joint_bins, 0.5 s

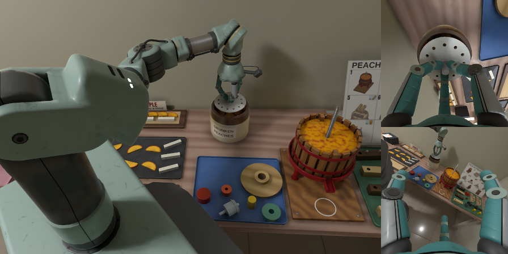R joints 5 62 46 125 -85 97 -132, 341 -318 1214, 47 82 -33, 84 -52 -11, 142, tips 0 -82 147, 71 41 147, -71 41 147. L joints 84 41 -82 58 -132 111 -136, 612 379 950, -1 0 -100, -45 -89 1, 9, tips 0 14 146, 10 -5 146, -11 -6 146. Torso joints 388. Base. Camera 38 -217 1606, 39 60 -70, 79 -60 -7

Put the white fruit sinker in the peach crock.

128 128 128 128 128 128 128 255 128 128 128 128 128 128 128 128 128 123 126 129 124 129 122 128 0 128 128 128 128 128 128 128 128 128 128 128 128 128
